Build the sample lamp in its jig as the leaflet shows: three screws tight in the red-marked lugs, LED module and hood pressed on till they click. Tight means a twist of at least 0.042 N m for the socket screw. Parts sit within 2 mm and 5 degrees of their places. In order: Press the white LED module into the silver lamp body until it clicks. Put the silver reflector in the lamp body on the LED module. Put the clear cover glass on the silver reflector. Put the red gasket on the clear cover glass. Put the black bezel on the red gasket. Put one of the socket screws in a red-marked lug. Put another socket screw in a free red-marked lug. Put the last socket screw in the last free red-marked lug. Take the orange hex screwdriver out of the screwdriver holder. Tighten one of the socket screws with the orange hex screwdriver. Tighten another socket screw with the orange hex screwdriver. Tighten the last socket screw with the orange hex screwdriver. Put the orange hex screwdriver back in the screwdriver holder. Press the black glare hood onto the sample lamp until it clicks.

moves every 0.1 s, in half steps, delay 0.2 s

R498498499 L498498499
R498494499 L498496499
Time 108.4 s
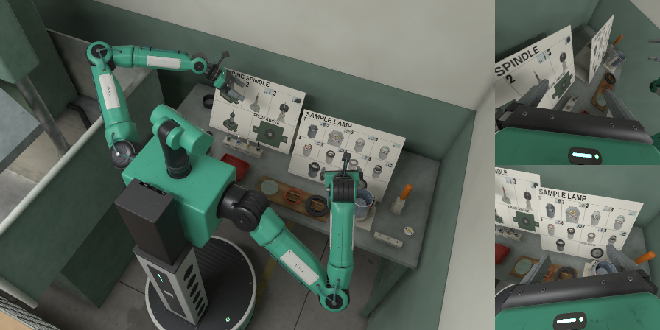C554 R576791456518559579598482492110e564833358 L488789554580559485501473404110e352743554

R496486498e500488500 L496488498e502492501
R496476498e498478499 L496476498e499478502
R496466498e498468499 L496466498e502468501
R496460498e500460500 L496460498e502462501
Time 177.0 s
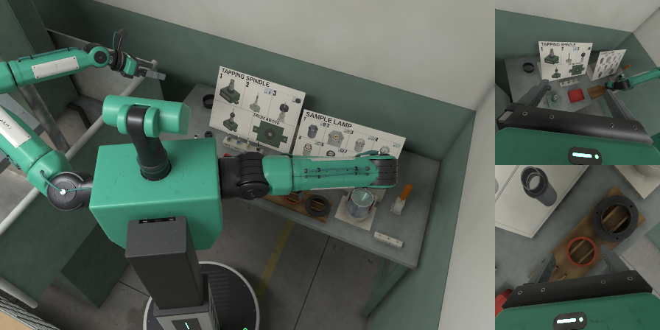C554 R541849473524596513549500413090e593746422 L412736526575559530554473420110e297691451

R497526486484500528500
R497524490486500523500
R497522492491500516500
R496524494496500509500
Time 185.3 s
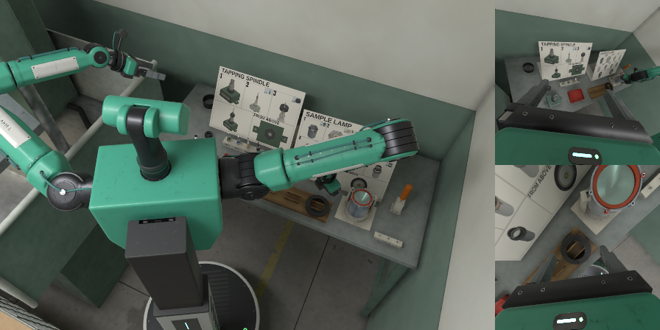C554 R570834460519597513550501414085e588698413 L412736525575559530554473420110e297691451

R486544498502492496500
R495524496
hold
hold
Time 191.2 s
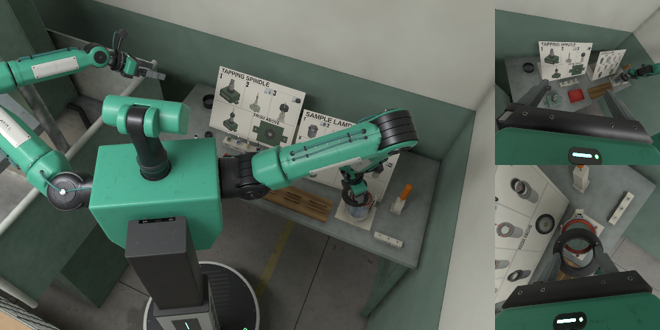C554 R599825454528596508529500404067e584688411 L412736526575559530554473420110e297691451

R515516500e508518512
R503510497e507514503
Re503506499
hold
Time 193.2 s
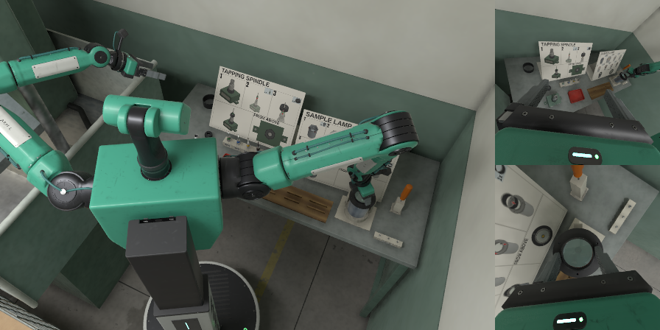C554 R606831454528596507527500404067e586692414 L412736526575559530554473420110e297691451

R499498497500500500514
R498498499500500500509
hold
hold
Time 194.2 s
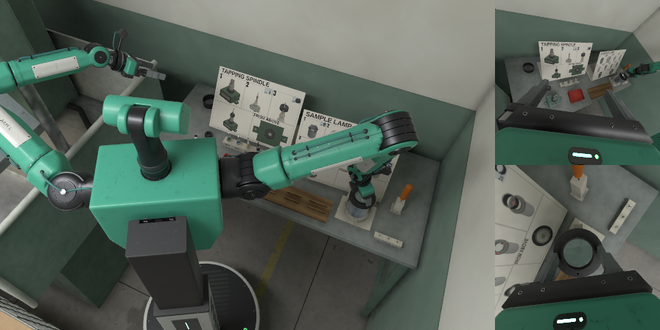C554 R606830454528596507527500404076e586692414 L412736526575559530554473420110e297691451

R494454426496488509474
R512470412495484511500e461444549
R537484411495482511486
R555494423494482510500
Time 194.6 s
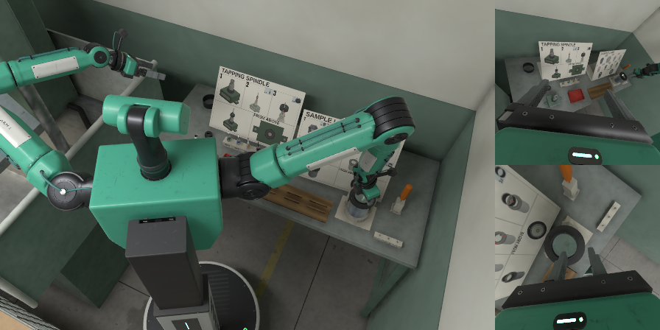C554 R605820443524597508533499406041e579680413 L412736526575559530554473420110e297691451

R566500439494484510494e494528604
R569524448493482512500e518558572
R567550458493480512500e536580539
R561568467494482510500e543592518
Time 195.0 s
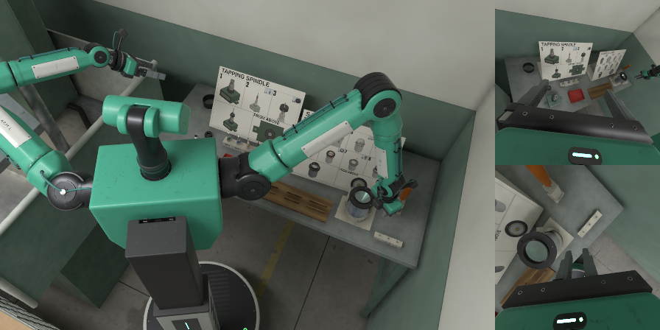C554 R618820429515599506546498411020e575678433 L412736526575559530554473420110e297691451

R554578475494482508497e543598507
R549582481496482509500
R545584484494482508500
R541578484495484507500
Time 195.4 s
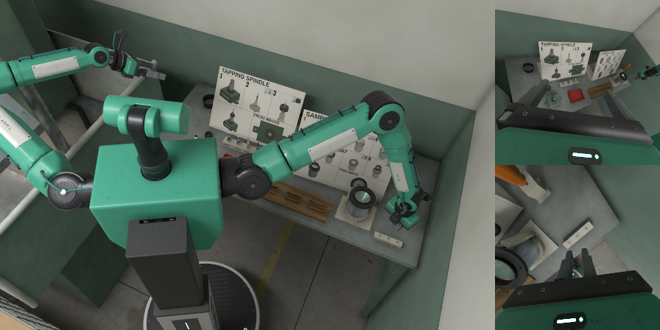C554 R631836422506600503558499419017e584698438 L413736526575559531554473420110e297691451

R533570488498488506500
R519558491499494502500
R507544494501498498503
R500524500501500498500
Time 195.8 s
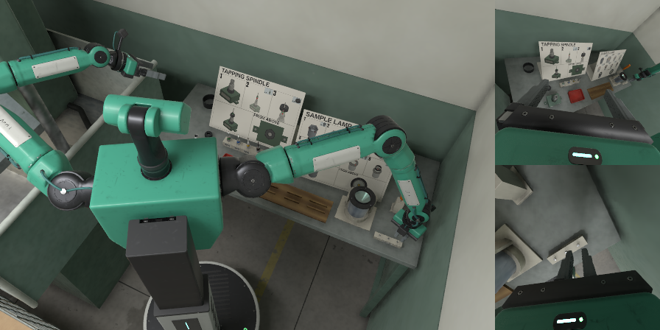C554 R640853420499600500566501425017e590719433 L412736526575559530554473420110e297691451

R498506499501500498495
hold
R498498499500500500500
hold
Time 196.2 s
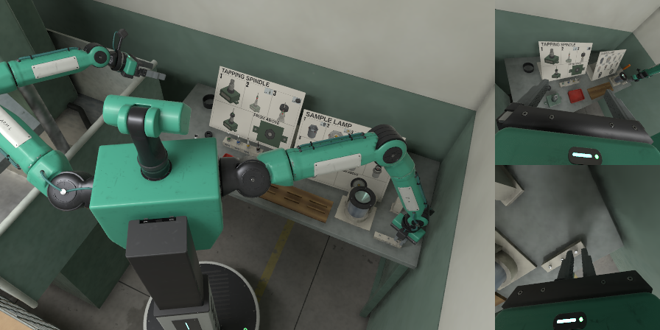C554 R640858419500600501566500425016e592724430 L412736526575559530554473420110e297691451

hold
hold
hold
hold
R500496500
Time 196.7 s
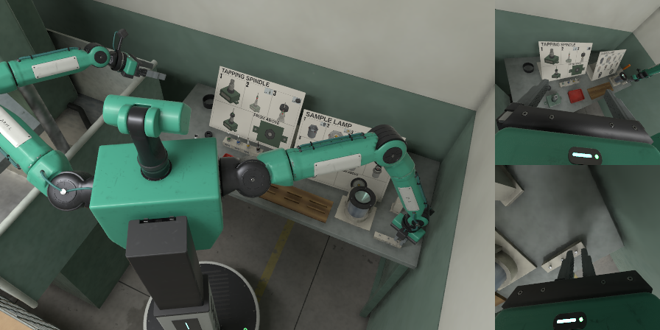C554 R641858419500600500566500425016e592725430 L412736526575559530554473420110e297691451

R503498503
R505500504
R503502503
R500504500
R499506497
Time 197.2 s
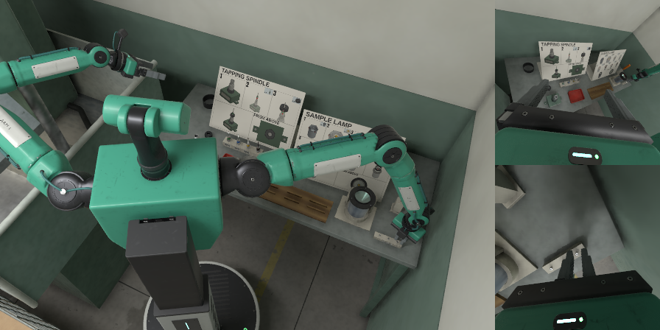C554 R641858420500600500566500425016e592725430 L412736526575559530554473420110e297691451

R499506497
R498506499
R498506499
R497506497
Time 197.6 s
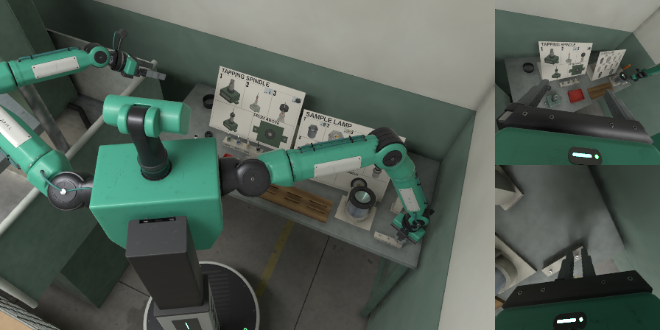C554 R642860421500600500566500425016e592727429 L412736526575559530554473420110e297691451

R497504497
R499498497
hold
hold
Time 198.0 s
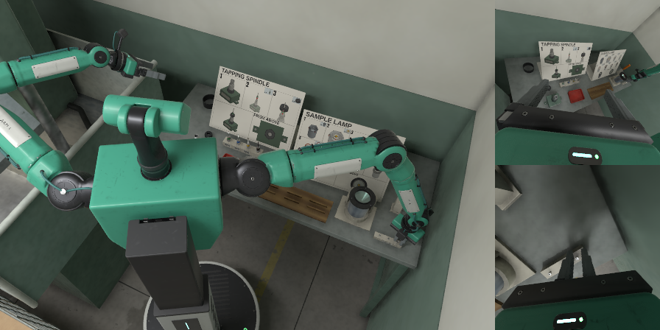C554 R642861421500600500566500425016e592728428 L412736526575559530554473420110e297691451

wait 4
R499498497500500500484
hold
hold
R496500498
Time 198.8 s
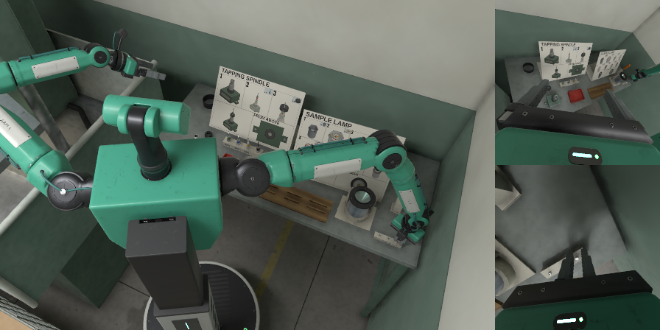C554 R642861420500600500566500425008e592728428 L412736526575559530554473420110e297691451

hold
hold
hold
R496472498
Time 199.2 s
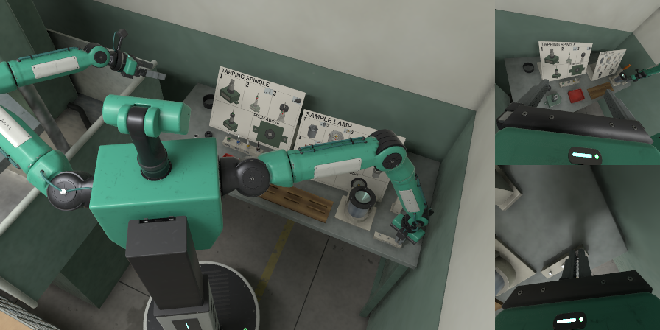C554 R642861421500600500566500425006e592728428 L412736526575559530554473420110e297691451

R492442503
R486416514500498500500
R478404521500496500500
R475396524e468414547
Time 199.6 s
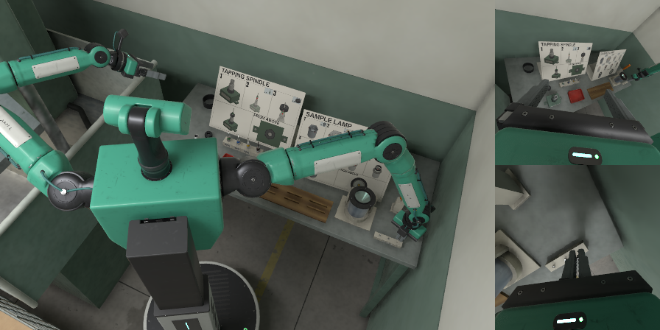C554 R641854422500600500567500425006e591723432 L413736526575559530554473420110e297691451

R475394524500498500500e461410542
R474398526500498500500e457418541
R470406531499496502500e453424541
R453434550e452438543
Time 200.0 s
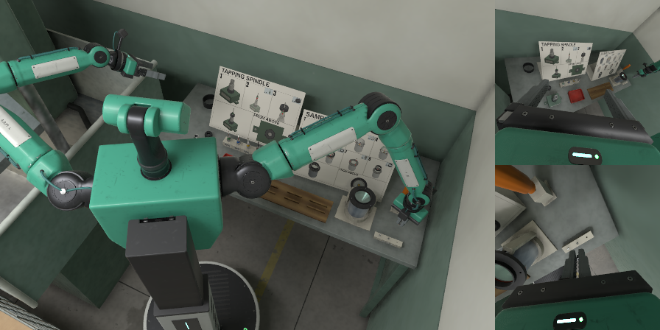C554 R636831428501600500569500427006e584704442 L412736526575559530554473420110e297691451

R440464568500498500500
R431488578500496500500
R431500580500496500500
R435514575500496500500
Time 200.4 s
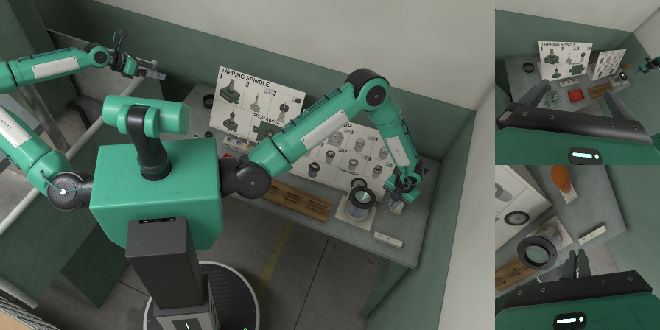C554 R625820440501600500570500429006e574689451 L412736526575559530554473420110e297691451

R441524569e476502538
R453524552
R468518536502498501500
R482510517
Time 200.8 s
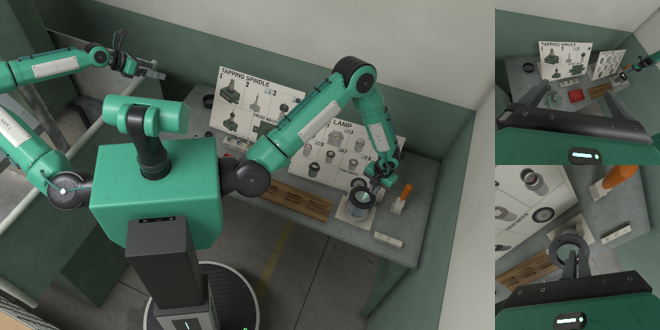C554 R611824456500600499572499431006e567687461 L412736526575559530554473420110e297691451

hold
hold
hold
hold
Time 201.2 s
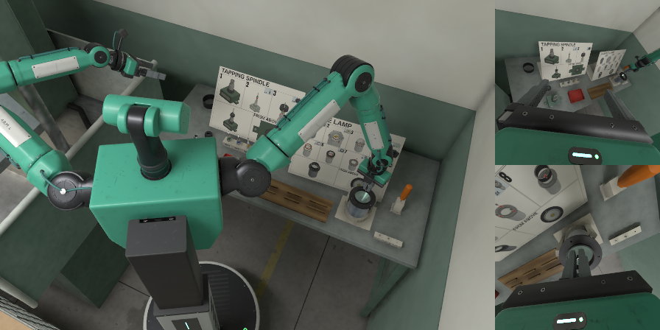C554 R608826460500600500572500431006e566688463 L412736526575559530554473420110e297690451

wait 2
R506502518
R510508534
R508516529
R503520514501500498500
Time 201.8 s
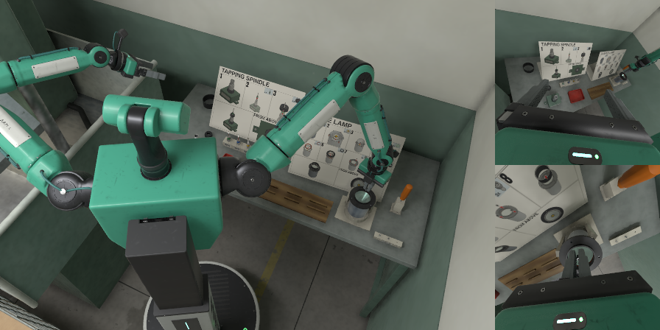C554 R608826461500600500572500431006e565689464 L412736526575559530554473420110e297691451

R501512503
hold
hold
hold
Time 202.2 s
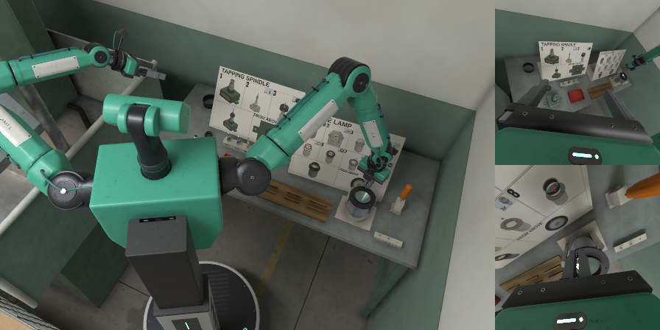C554 R610830466500600500572500431006e565693467 L412736526575559530554473420110e297690451

hold
hold
hold
R498498499
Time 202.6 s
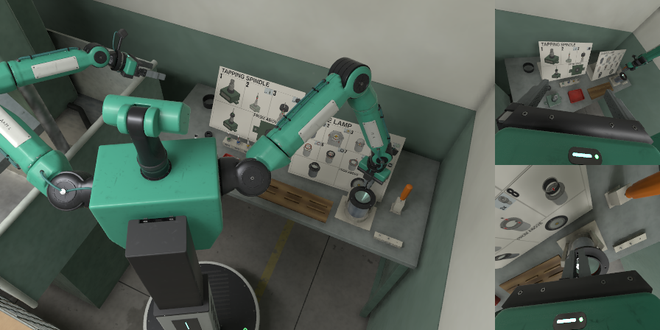C554 R610830466501600500572500431006e565693467 L412736526575559530554473420110e297691451

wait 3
R499498497
hold
R499500497
R499504497
R499506497
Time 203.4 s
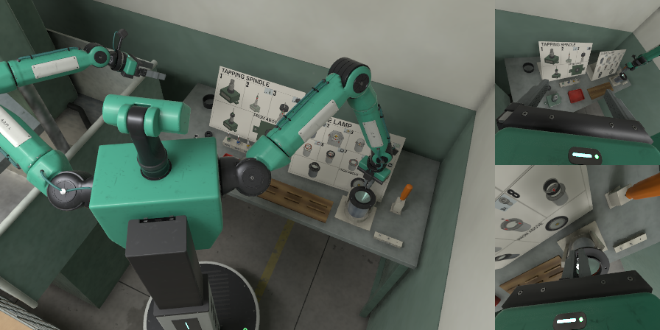C554 R610830466500600500572500431006e565693467 L412736526575559530554473420110e297691451

R499506497
R499504497
R499504497
R499504497
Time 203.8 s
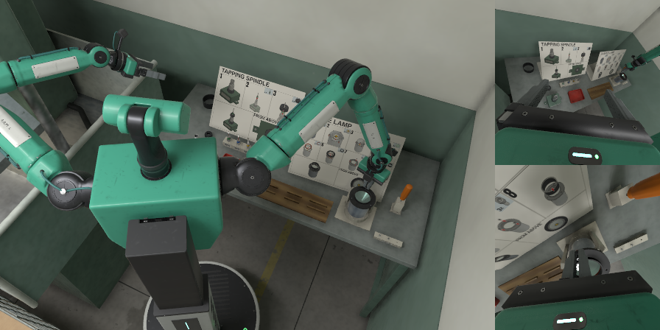C554 R610832466500600500572500431006e566695467 L412736526575559530554473420110e297691451

hold
R499498497
hold
hold
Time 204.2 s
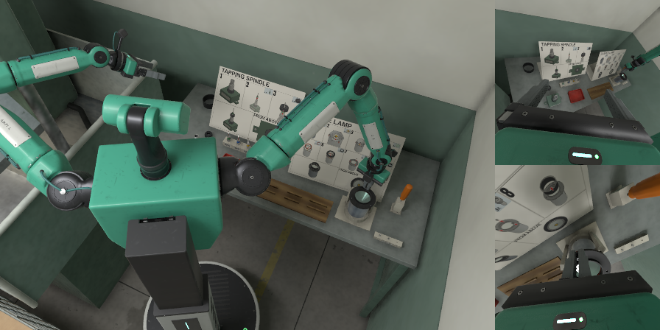C554 R610833466500600500572500431006e566695467 L412736526575559530554473420110e297690451

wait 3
R498498499500500500514
R496498498500500500508
hold
R499496497
hold
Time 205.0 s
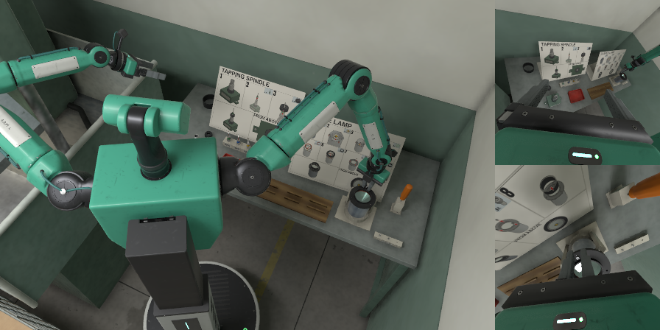C554 R610833466500600500572500431014e566695467 L412736526575559530554473420110e297690451

hold
R500492496
R503476486500502500500
R510460471500504500500
R522456446500506500500
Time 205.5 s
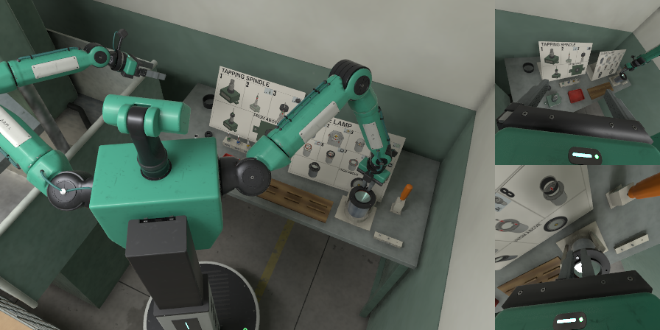C554 R610832466500600500572500431014e566695467 L412736526575559530554473420110e297691451

R535460421500510500505
R540476408500510500500e529494456
R543492405500510500497e535504452
R543504405499512502500e538518455
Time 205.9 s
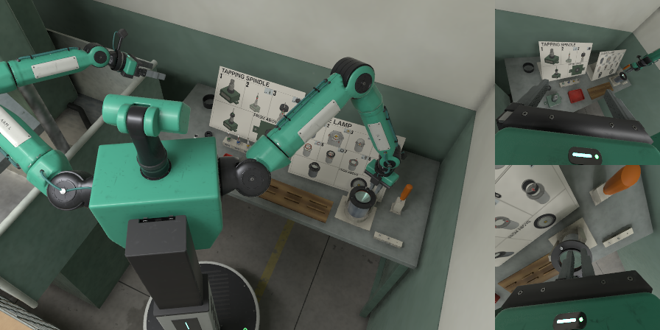C554 R615824455500600500569500427019e567690462 L412736526575559530553473420110e297691451

R538518412499512502500e538530460
R530548432500510500500e544550462
R523578449499510497500e546566463
R518590457499512497500
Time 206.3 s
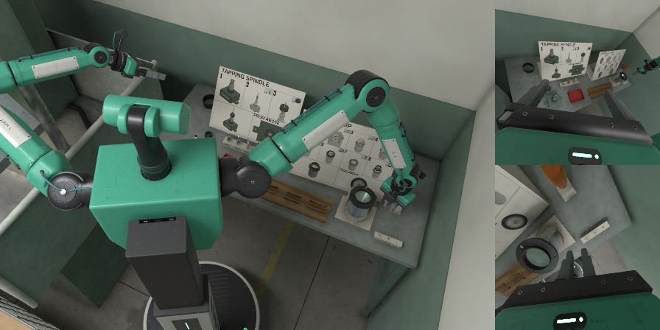C554 R625825435499600500562500422016e576693451 L412736526575559530554473420110e297691451

R515592463501512498500
R513582469500508500500
R508570475500506500500
R503556486
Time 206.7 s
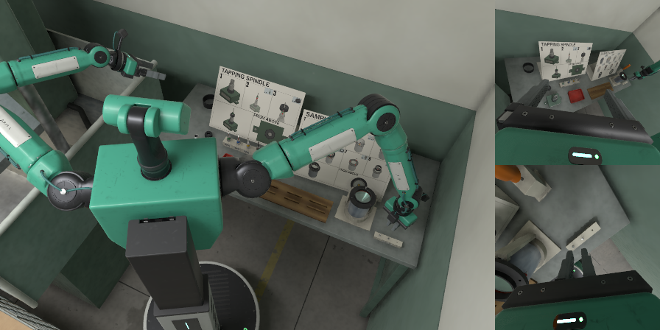C554 R630844426500600500555500417016e585709443 L412736526575559530554473420110e297691451

R500540496
R498520499
R498504499501500498500
hold
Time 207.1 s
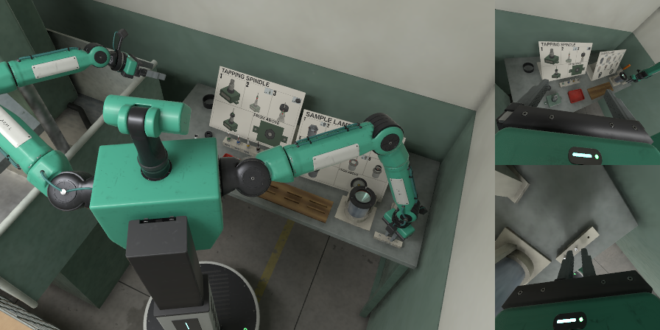C554 R632857423500600500553500415016e590720437 L412736526575559530554473420110e297691451

hold
hold
hold
hold
R494500498
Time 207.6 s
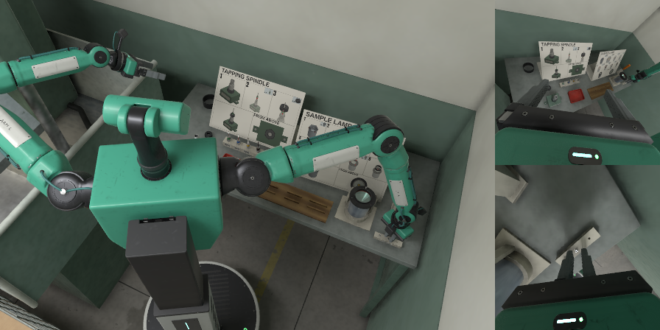C554 R632858423500600500553500415016e590721436 L412736526575559530554473420110e297691451

R492504499
R494506500
R496508498
R498506499
R499504497
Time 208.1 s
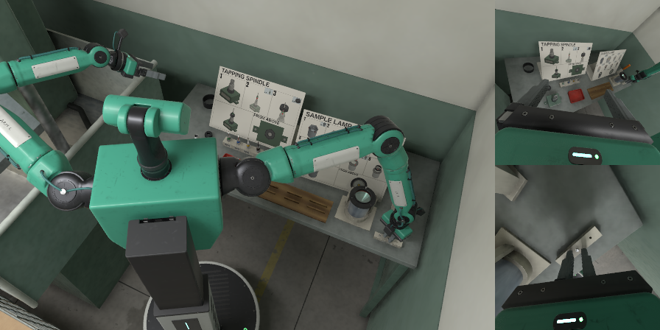C554 R631859423500600500553500415016e590722436 L412736526575559530554473420110e297691451

hold
hold
R498498499500500500484
hold
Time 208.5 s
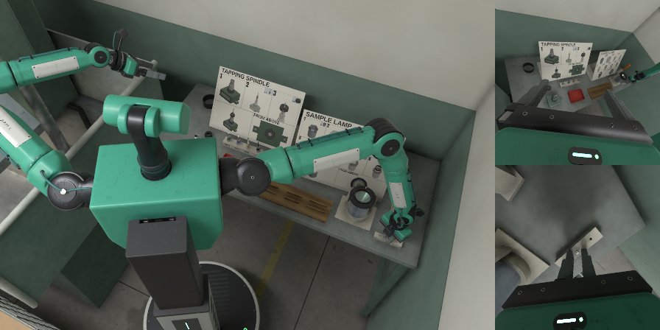C554 R631861423500600500553500415016e590723435 L412736526575559530554473420110e297691451

hold
hold
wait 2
R496474498
R496446498500502500500
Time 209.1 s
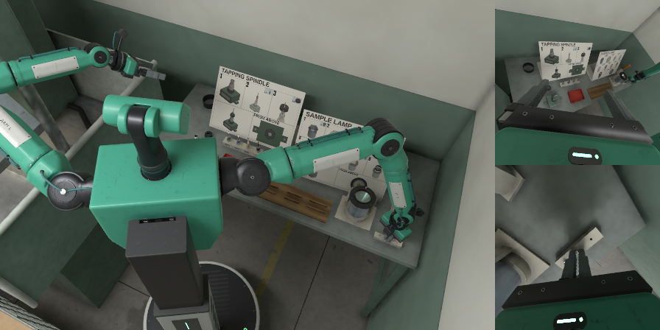C554 R631861423500600500553500415006e590723435 L412736526575559530554473420110e297691451

R498420499500504500500e482440529
R497408497500504500500
R490400503500506500500
R484400508500508500500
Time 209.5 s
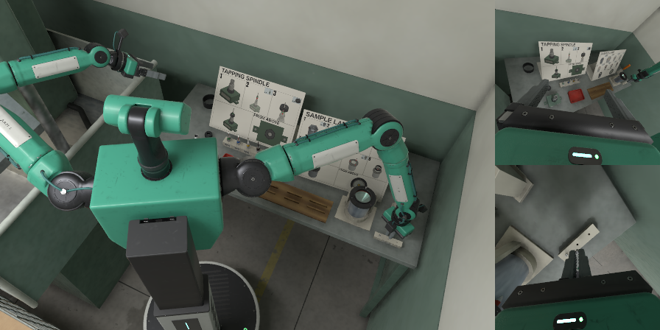C554 R631851423500600500552500414006e588715439 L412736526575559530554473420110e297691451

R470406520500506500500
R457418532499506502500e451428540
R443434544499506502500e449434540
R432454550500506500500e448446541
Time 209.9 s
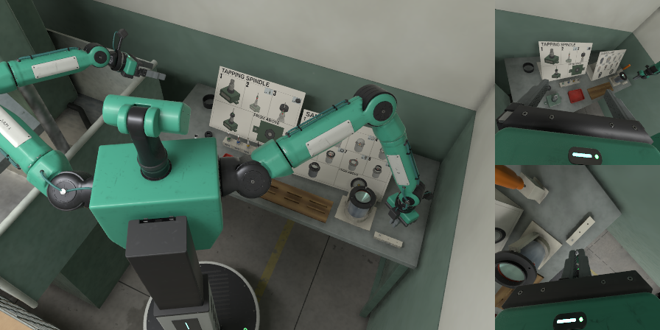C554 R627830426501600500548500412006e580698448 L412736526575559530554473420110e297691451

R424476558500506500500e451460540
R423494561502506501500
R422502563502506501500
R423506561500506500500
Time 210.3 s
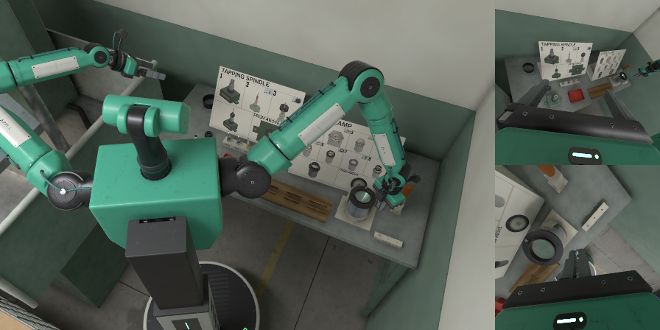C554 R613820437501600499544499410006e569685456 L412736526575559530554473420110e297691451

R430518554500506500500
R441530543502504501500
R467538523502504501500
R490538504
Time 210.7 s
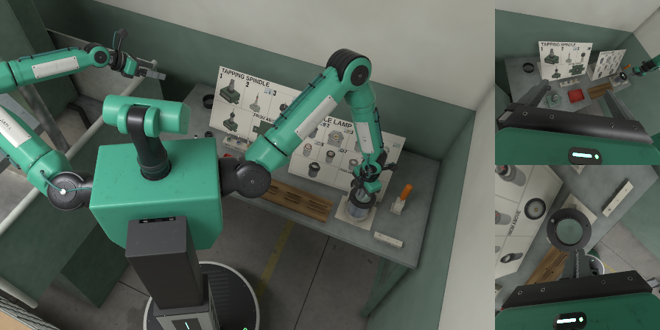C554 R597822450501600499540499408006e562682463 L412736526575559530554473420110e297691451

R501524498
hold
hold
hold
